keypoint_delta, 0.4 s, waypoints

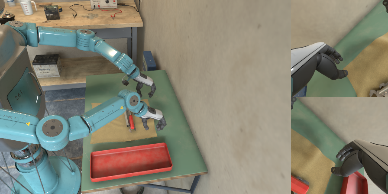R 56 736 616, 0 100 0, 99 0 15, 33, tips 15 23 124, 21 71 125, 4 71 125. L 24 735 831, 0 100 0, -99 0 -15, 33, tips 15 -23 124, 21 -71 126, 4 -71 125. Base. Camera 788, 2 67 74, 100 -3 0

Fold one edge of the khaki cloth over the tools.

R497538500505500500496500499t500500501i500500500m500500500 L493538499496500499505500501t500500500i500500500m500500500 B500500500
